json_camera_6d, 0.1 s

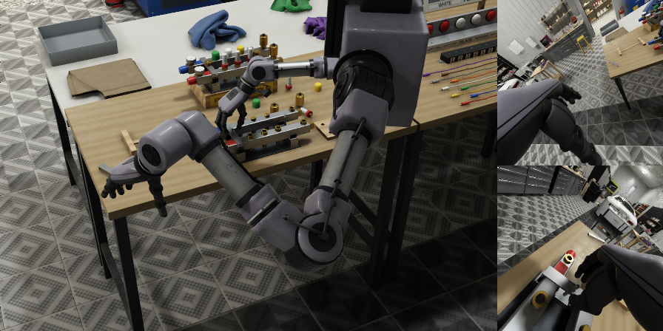R -55 -126 2187, -1 79 61, -89 27 -37, 31, tips 15 23 124, 23 70 125, 5 69 125, -12 42 60, -27 39 54. L -218 70 1344, 1 79 62, 75 40 -52, 96, tips 15 12 123, 26 -105 124, 5 -106 125, -16 -106 122, -40 -102 103. Base. Camera 1335, -1 -79 -61
{"right": {"position": [-0.055, -0.126, 2.187], "rotation": [0.457, 0.543, -0.704, -0.890, 0.272, -0.367], "gripper": 0.031, "thumb": [0.015, 0.023, 0.124], "index": [0.023, 0.070, 0.125], "middle": [0.005, 0.069, 0.125], "ring": [-0.012, 0.042, 0.060], "little": [-0.027, 0.039, 0.054]}, "left": {"position": [-0.218, 0.070, 1.344], "rotation": [0.657, -0.468, 0.591, 0.754, 0.400, -0.522], "gripper": 0.096, "thumb": [0.015, 0.012, 0.123], "index": [0.026, -0.105, 0.124], "middle": [0.005, -0.106, 0.125], "ring": [-0.016, -0.106, 0.122], "little": [-0.040, -0.102, 0.103]}, "base": [0.000, 0.000, 0.000]}

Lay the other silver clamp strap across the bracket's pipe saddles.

{"right": {"position": [-0.055, -0.145, 2.172], "rotation": [0.458, 0.542, -0.705, -0.889, 0.273, -0.368], "gripper": 0.031, "thumb": [0.015, 0.024, 0.124], "index": [0.023, 0.070, 0.125], "middle": [0.005, 0.069, 0.125], "ring": [-0.012, 0.041, 0.065], "little": [-0.028, 0.038, 0.057]}, "left": {"position": [-0.217, 0.070, 1.344], "rotation": [0.657, -0.468, 0.591, 0.754, 0.400, -0.522], "gripper": 0.096, "thumb": [0.015, 0.012, 0.123], "index": [0.026, -0.105, 0.124], "middle": [0.005, -0.106, 0.125], "ring": [-0.016, -0.106, 0.122], "little": [-0.040, -0.102, 0.103]}, "base": [0.000, 0.000, 0.000]}
